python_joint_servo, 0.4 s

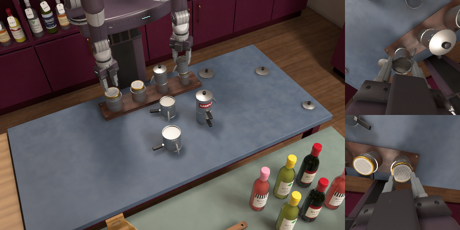R joints -2 42 19 132 0 -14 -19, 294 -182 969, 0 0 -100, 34 -94 0, 43. L joints -5 6 66 102 1 6 -41, 304 167 986, 1 0 -100, -71 -71 -1, 51. Torso joints 877. Base. Camera 1462 -378 1972, -64 26 -73, 43 90 -5
right.servo_j([-0.032, 0.740, 0.339, 2.306, 0.004, -0.248, -0.323])
right.gripper.move(0.043)
left.servo_j([-0.086, 0.104, 1.157, 1.772, 0.013, 0.098, -0.713])
left.gripper.move(0.051)
torso.move(0.877)
base.move(0.000, 0.000, 0.000)

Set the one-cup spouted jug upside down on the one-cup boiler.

right.servo_j([-0.032, 0.757, 0.302, 2.330, 0.005, -0.252, -0.324])
left.servo_j([-0.043, 0.068, 1.241, 1.753, 0.001, 0.071, -0.744])
left.gripper.move(0.041)
torso.move(0.876)
